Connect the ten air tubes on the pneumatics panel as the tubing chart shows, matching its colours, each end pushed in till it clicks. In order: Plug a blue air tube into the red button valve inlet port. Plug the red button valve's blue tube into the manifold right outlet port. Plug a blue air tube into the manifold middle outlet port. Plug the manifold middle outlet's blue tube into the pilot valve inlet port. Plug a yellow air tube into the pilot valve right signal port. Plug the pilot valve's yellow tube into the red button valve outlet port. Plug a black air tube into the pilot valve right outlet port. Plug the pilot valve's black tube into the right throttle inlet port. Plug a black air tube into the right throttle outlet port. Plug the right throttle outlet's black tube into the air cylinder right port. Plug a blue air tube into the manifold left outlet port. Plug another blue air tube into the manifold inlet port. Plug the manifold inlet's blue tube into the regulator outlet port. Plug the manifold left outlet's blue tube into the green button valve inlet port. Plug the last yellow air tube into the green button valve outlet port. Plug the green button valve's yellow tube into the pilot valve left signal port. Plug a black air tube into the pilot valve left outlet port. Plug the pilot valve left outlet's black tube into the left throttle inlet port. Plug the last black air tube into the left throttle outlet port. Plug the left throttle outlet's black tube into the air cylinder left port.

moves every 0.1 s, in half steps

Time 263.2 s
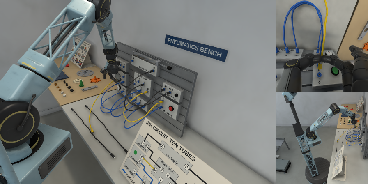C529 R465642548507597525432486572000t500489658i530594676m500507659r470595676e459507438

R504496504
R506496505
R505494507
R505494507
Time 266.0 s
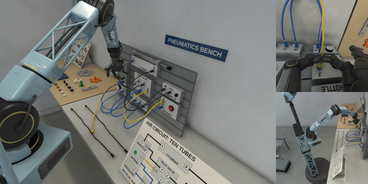C529 R471640554507597525432486572000t500489658i530595676m500507659r470594676e462511439

R519494509t500513491i500501500m500479486r500502500
R519492509t500511493i500504499m500482489r500504498
R516494509t500509495i500506497m500486492r500506497
R516496509t500507496i500507496m500489494r500508496
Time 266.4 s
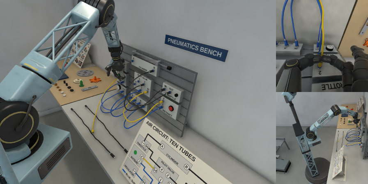C529 R472639554507597525432486572000t500488658i530599674m500507660r470599674e463512439

R516500509t500505497i500509495m500493496r500509495
Rt500503498i500510494m500495498r500510494
R516500509i500510494r500510494
Ri500508495r500508495
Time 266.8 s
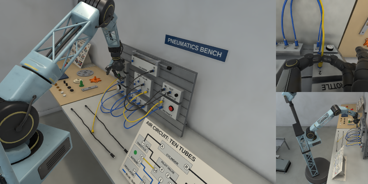C529 R472639554507597525432486572000t500487658i530610668m500508660r470610668e463512439

Ri500506496r500506496
hold
R512500505t500503498i500503498m500496498r500503498
R506500500t500499499i500506496m500502499r500505496
R504500498t500494500i500508494m500508500r500508494
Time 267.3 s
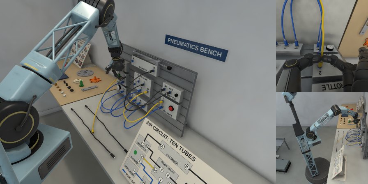C529 R472639554507597525432486572000t500486659i530618663m500509660r470617663e462511439

Rt500494499i500507494m500509500r500508494
R503500500t500494500m500508501
Rt500497500
R497498500i500502498m500501500
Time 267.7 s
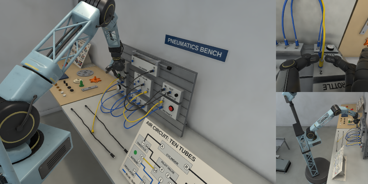C529 R473639554507597525432486572014t500481658i530623659m500518660r470624657e463511439

hold
hold
R497486489500502500500i500503497
R487466472499506501500
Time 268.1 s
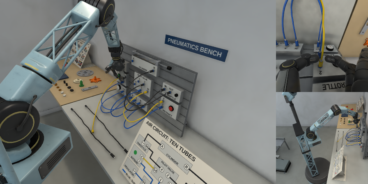C529 R472639554507597525432486572015t500480658i530623659m500518660r470625657e462510438

R475458445497520500500
R463464413497540500500
R458478392496554502500
R461492383494562503500
